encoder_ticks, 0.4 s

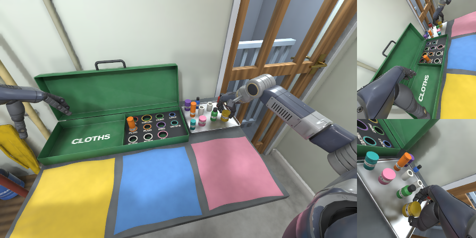R joints 61 80 -78 79 71 -62 -5, 600 -356 45, 6 -16 -99, 94 34 0, 37, tips 15 21 124, 24 73 125, 6 73 125, -10 40 66, -22 39 60. L joints 55 81 -42 83 88 -102 -21, 502 296 203, -1 0 -100, -71 71 0, 96, tips 15 12 123, 21 -106 124, 4 -106 125, -13 -107 122, -28 -104 102. Torso joints 513. Base. Head -12 42. Camera 115 -17 500, 72 -15 -67, -21 -98 0
2740,2961,1160,2952,2858,1340,1988,37,15,21,124,24,73,125,6,73,125,-10,40,66,-22,39,60,2676,2971,1574,2991,3046,889,1812,96,15,12,123,21,-106,124,4,-106,125,-13,-107,122,-28,-104,102,513,0,0,2048,1912,2527

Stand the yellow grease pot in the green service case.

2740,2961,1160,2952,2858,1340,1988,20,15,29,122,23,68,124,6,69,124,-10,40,64,-21,40,58,2676,2971,1574,2991,3046,889,1812,96,15,12,123,21,-106,124,4,-106,125,-13,-107,122,-28,-104,102,513,0,0,2048,1912,2528
